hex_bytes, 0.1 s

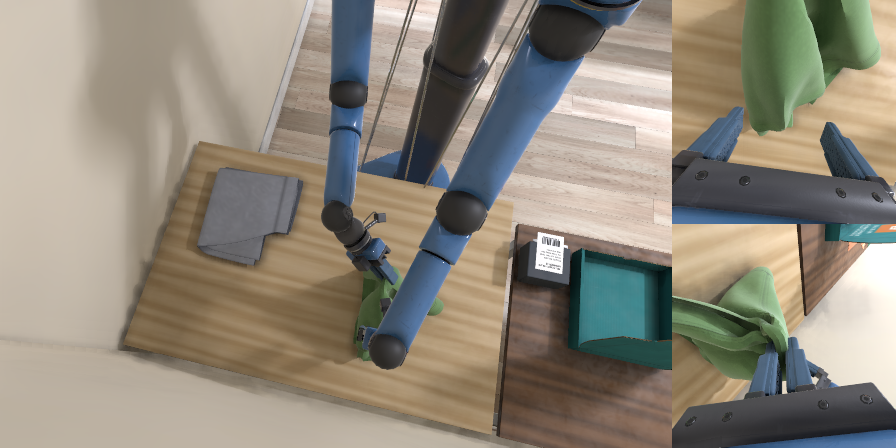R 117 1062 224, 59 62 -53, 65 -75 -15, 12. L 98 1118 84, 4 98 20, 97 0 -23, 94. Base. Camera 1280, -2 94 33, 100 2 0

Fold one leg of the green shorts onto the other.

800800800800800800EF781A7DE800800800800004800800800
